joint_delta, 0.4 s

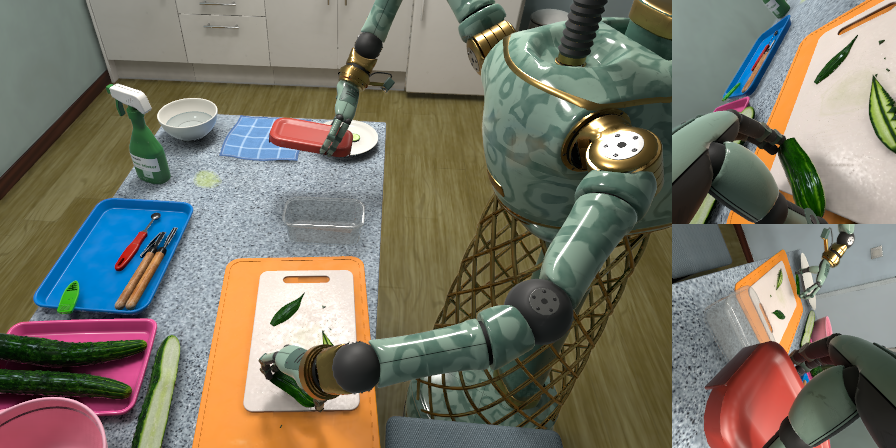R joints 157 40 -27 124 -112 30 -9, 361 -265 893, 45 -9 -89, 31 95 6, 81, tips 13 -19 99, 18 90 104, 3 87 106. L joints 62 40 113 50 -75 -52 -58, 517 225 798, 6 -5 -100, -64 76 -7, 76, tips 13 3 104, 18 -86 105, 4 -85 106. Torso joints 652. Camera 546 622 1466, -16 -73 -67, -98 22 0

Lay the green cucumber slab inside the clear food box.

R501500499500500500500499t498504501i499493502m500494500 L504507485560464521579485t500493501i500505501m500500500
